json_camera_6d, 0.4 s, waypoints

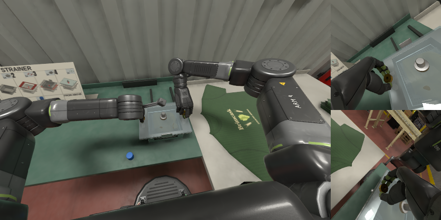R 96 11 566, -2 64 77, 29 74 -61, 24, tips 16 26 125, 24 65 126, 6 65 126, -10 40 66, -21 39 60. L -117 36 544, 1 63 77, 28 74 -61, 24, tips 14 -26 125, 24 -66 126, 6 -66 126, -10 -40 66, -22 -39 60. Base. Head -9 49. Camera 554, 0 -63 -77
{"right": {"position": [0.096, 0.011, 0.566], "rotation": [0.958, -0.210, 0.196, 0.287, 0.742, -0.606], "gripper": 0.024, "thumb": [0.016, 0.026, 0.125], "index": [0.024, 0.065, 0.126], "middle": [0.006, 0.065, 0.126], "ring": [-0.010, 0.040, 0.066], "little": [-0.021, 0.039, 0.060]}, "left": {"position": [-0.117, 0.036, 0.544], "rotation": [0.959, -0.225, 0.174, 0.284, 0.741, -0.609], "gripper": 0.024, "thumb": [0.014, -0.026, 0.125], "index": [0.024, -0.066, 0.126], "middle": [0.006, -0.066, 0.126], "ring": [-0.010, -0.040, 0.066], "little": [-0.022, -0.039, 0.060]}, "base": [0.000, 0.000, 0.000], "head": [-0.157, 0.864]}

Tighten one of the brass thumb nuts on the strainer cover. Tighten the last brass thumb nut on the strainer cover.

{"right": {"position": [0.097, 0.011, 0.567], "rotation": [0.912, -0.312, 0.267, 0.410, 0.709, -0.573], "gripper": 0.005, "thumb": [0.018, 0.054, 0.114], "index": [0.022, 0.050, 0.121], "middle": [0.006, 0.053, 0.120], "ring": [-0.010, 0.040, 0.062], "little": [-0.020, 0.039, 0.056]}, "left": {"position": [-0.117, 0.036, 0.544], "rotation": [0.913, -0.311, 0.264, 0.408, 0.709, -0.575], "gripper": 0.005, "thumb": [0.018, -0.054, 0.115], "index": [0.022, -0.052, 0.121], "middle": [0.005, -0.054, 0.120], "ring": [-0.010, -0.040, 0.062], "little": [-0.020, -0.039, 0.056]}, "base": [0.000, 0.000, 0.001], "head": [-0.158, 0.863]}
